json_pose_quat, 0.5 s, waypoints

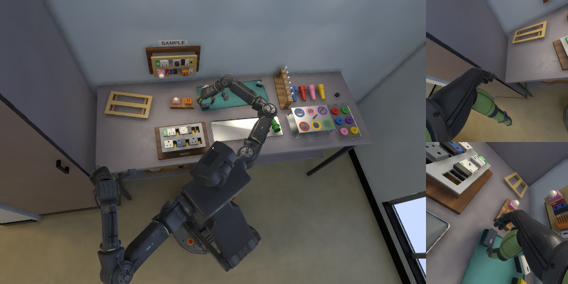R 492 -342 55, 0 0 -100, 51 86 0, 55, tips 15 12 124, 24 82 126, 6 82 125, -10 40 66, -21 39 60. L 302 357 305, 0 0 -100, -100 0 0, 96, tips 15 12 123, 21 -106 124, 4 -106 125, -13 -107 122, -28 -104 102. Base. Camera -131 301 1377, 26 -35 -90, -63 -77 11
{"right": {"position": [0.492, -0.342, 0.055], "rotation": [0.002, 0.263, 0.965, -0.001], "gripper": 0.055, "thumb": [0.015, 0.012, 0.124], "index": [0.024, 0.082, 0.126], "middle": [0.006, 0.082, 0.125], "ring": [-0.010, 0.040, 0.066], "little": [-0.021, 0.039, 0.060]}, "left": {"position": [0.302, 0.357, 0.305], "rotation": [0.000, 0.707, -0.707, 0.000], "gripper": 0.096, "thumb": [0.015, 0.012, 0.123], "index": [0.021, -0.106, 0.124], "middle": [0.004, -0.106, 0.125], "ring": [-0.013, -0.107, 0.122], "little": [-0.028, -0.104, 0.102]}, "base": [0.000, 0.000, 0.000]}

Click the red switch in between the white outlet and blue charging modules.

{"right": {"position": [0.493, -0.342, 0.045], "rotation": [-0.001, 0.263, 0.965, -0.002], "gripper": 0.049, "thumb": [0.015, 0.018, 0.124], "index": [0.024, 0.076, 0.125], "middle": [0.006, 0.076, 0.125]}}
